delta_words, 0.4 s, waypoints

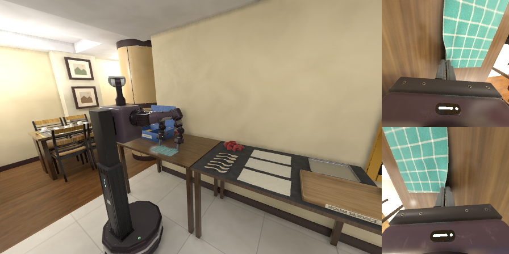R -157 637 1425, -18 96 -21, 53 28 80, 2. L -374 636 1569, -12 96 -25, -53 -27 -80, 2. Base. Camera 656, -1 26 96, 100 3 0

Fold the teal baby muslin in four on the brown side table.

R right 1 away 2 close 2 L right 1 away 2 tipaway 0 close 2 B500500500
